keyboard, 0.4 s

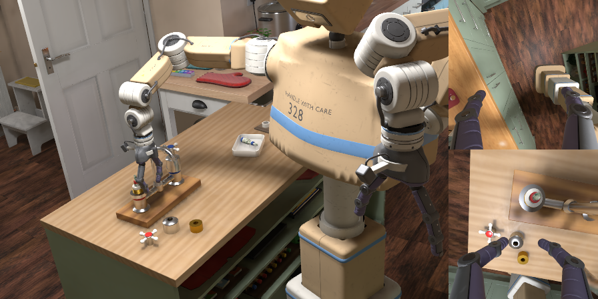R -320 867 1511, 0 100 -1, 44 0 90, 51, tips 0 -34 146, 0 33 146. L 220 532 722, -2 100 -1, -59 0 81, 126, tips 0 75 146, 0 -74 147. Base. Camera 1015, -5 45 89, 99 10 0

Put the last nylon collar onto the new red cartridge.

R> a49 r36 w38 q5 L> a1
